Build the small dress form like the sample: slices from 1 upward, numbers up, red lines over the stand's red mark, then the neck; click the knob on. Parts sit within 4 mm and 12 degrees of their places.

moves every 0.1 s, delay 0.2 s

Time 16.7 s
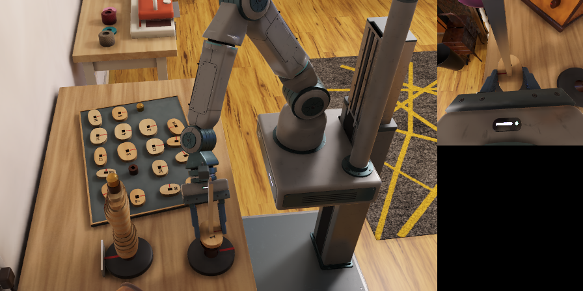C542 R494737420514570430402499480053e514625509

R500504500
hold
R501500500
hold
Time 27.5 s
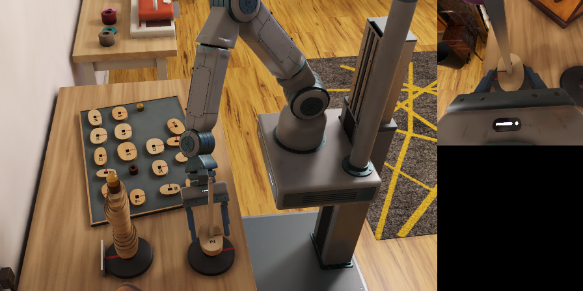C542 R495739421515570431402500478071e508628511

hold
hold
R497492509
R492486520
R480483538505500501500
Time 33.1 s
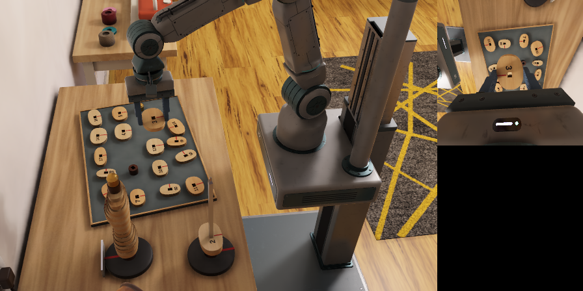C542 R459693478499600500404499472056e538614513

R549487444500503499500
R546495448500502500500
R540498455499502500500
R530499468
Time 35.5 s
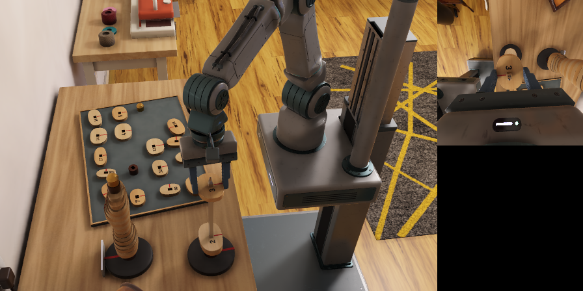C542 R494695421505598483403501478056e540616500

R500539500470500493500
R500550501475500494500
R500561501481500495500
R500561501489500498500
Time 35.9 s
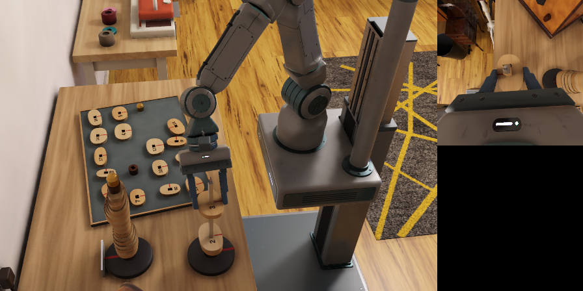C542 R494710420513580442402500478056e538614509

R500552501495500499500
R501536501e467518498
R500522501500500500515
R500510501
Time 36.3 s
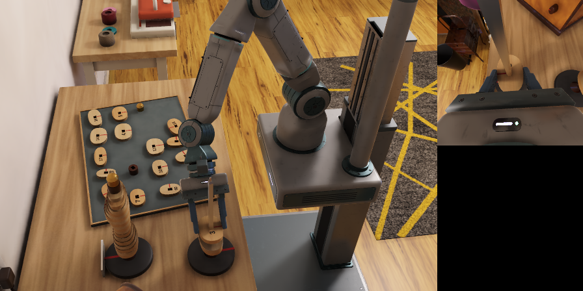C542 R494732420515570431402500478056e519622507

hold
hold
hold
hold
hold
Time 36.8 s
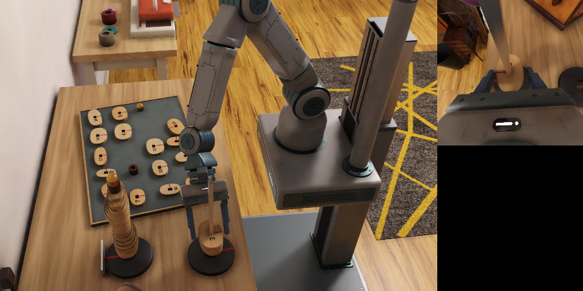C542 R494737421515571431402500478071e514625507

hold
R500500499
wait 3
R498494508
R493488519501500500500
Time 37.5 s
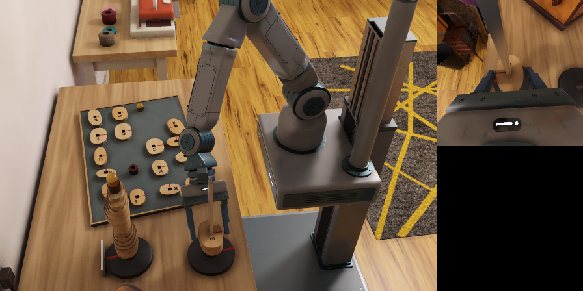C542 R494737420515571431402500478071e514625507

R483484536503500501500
R473486550507500502500
R465493558515500503500
R461499561521499504500
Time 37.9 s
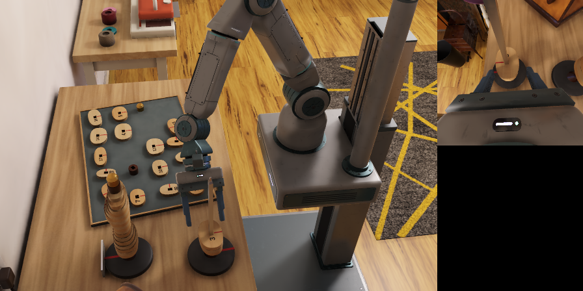C542 R490732430515573433402500478071e518622510

R460504561525499505500
R459506563526500506500
R459507563525500506500
R458507562524500506500
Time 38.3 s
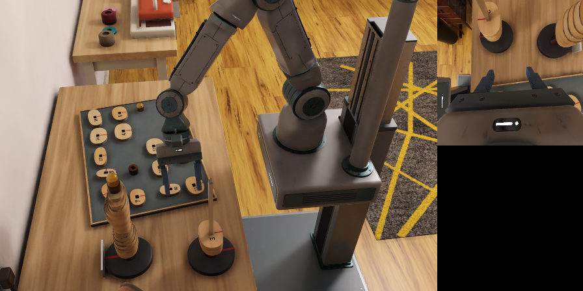C542 R474731455510589456403500478071e525619512

R458509562522500505500
R458509562519500505500
R458509563515500504500
R458509563511500503500
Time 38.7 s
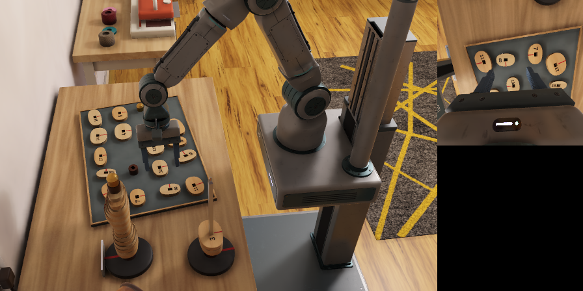C542 R458734481503599486402500478071e522620510

R459510562507500501500
R459511562
R459512562
R460512561
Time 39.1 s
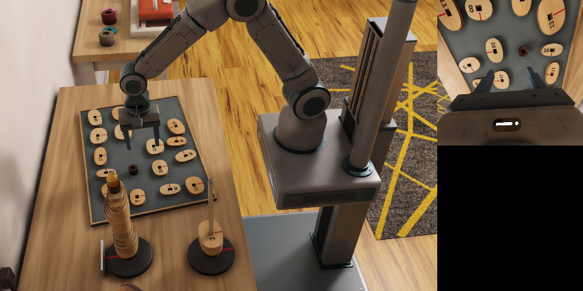C542 R441738506501600499402501478071e513625512

R464511554
R470510546
R479510532
R487509519
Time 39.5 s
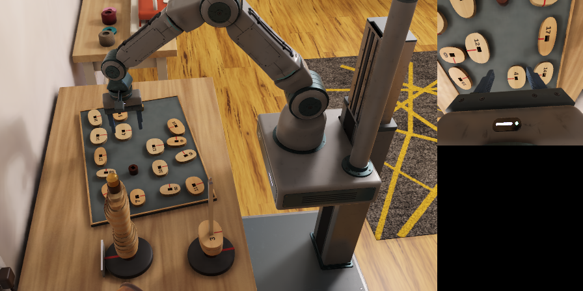C542 R426743530501600500402501478071e500633521

R494505508
hold
R500499500500500501500
hold
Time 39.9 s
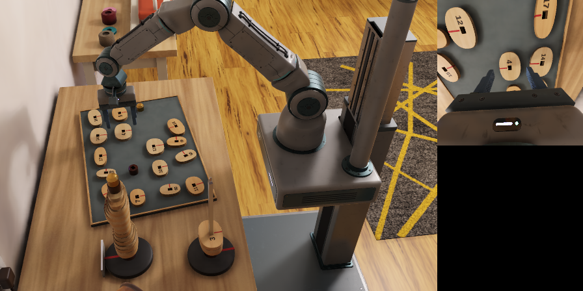C542 R421745537501600500403501478071e494639525

R500500500
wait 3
R501500501
hold
hold
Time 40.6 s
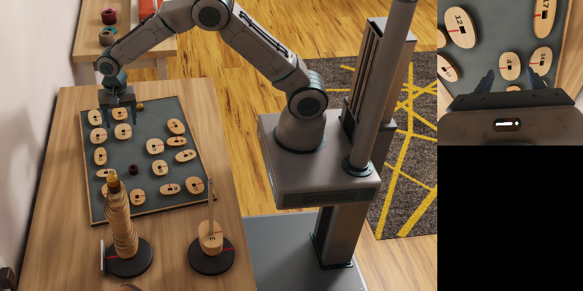C542 R421745537500600500403500478071e494638525

hold
R500507499
R500515499500501500500
R500519498
R500518499
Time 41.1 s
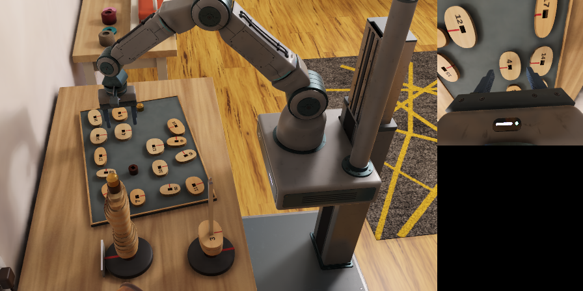C542 R421746537500600500403500478071e494639525

R500513500
R500509500
R500505500
hold
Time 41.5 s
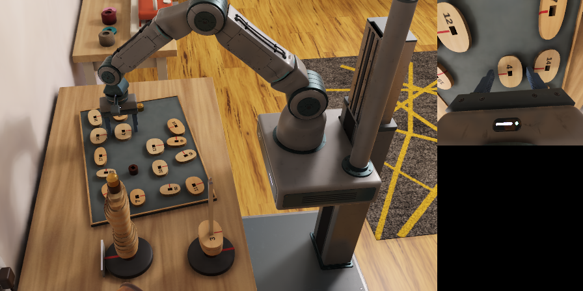C542 R422753537500600500402500479071e491642525

hold
R500499501500500500478
hold
hold
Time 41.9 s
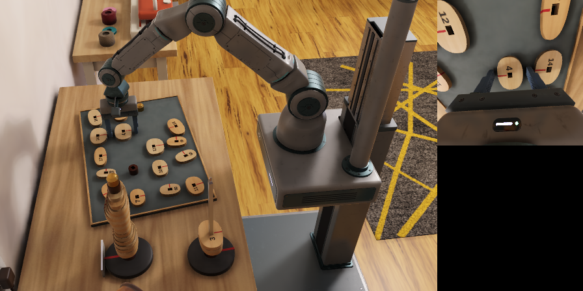C542 R421755537500600500402500479071e491642525

R500500500
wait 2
R500488500
R501473498
R508454490
